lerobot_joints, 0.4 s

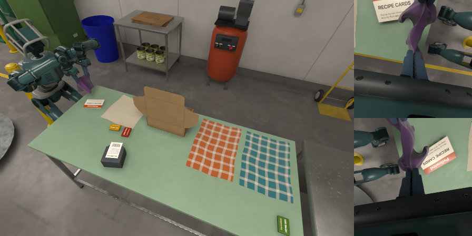R joints 120 26 -90 89 -58 94 156, 433 -50 1036, 0 18 -98, 100 1 0, 2. L joints 112 25 -79 89 114 -101 -20, 432 51 1037, 1 -17 -99, -100 0 -1, 3. Torso joints 246. Base. Camera 1555 -832 1857, -23 63 -74, 93 36 2
{"right_j1.pos": 120.1, "right_j2.pos": 25.6, "right_j3.pos": -90.3, "right_j4.pos": 88.5, "right_j5.pos": -58.5, "right_j6.pos": 93.7, "right_j7.pos": 156.3, "right_grip.pos": 2, "left_j1.pos": 112.0, "left_j2.pos": 25.0, "left_j3.pos": -78.8, "left_j4.pos": 89.1, "left_j5.pos": 113.9, "left_j6.pos": -100.7, "left_j7.pos": -19.6, "left_grip.pos": 3, "t1.pos": 245.6, "forward.pos": 0.0, "left.pos": 0.0, "turn_left.pos": 0.0}

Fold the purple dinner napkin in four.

{"right_j1.pos": 120.1, "right_j2.pos": 25.6, "right_j3.pos": -90.3, "right_j4.pos": 88.5, "right_j5.pos": -58.5, "right_j6.pos": 93.7, "right_j7.pos": 156.3, "right_grip.pos": 4, "left_j1.pos": 112.0, "left_j2.pos": 25.0, "left_j3.pos": -78.8, "left_j4.pos": 89.1, "left_j5.pos": 113.9, "left_j6.pos": -100.7, "left_j7.pos": -19.6, "left_grip.pos": 5, "t1.pos": 245.6, "forward.pos": 0.0, "left.pos": 53.0, "turn_left.pos": -0.1}
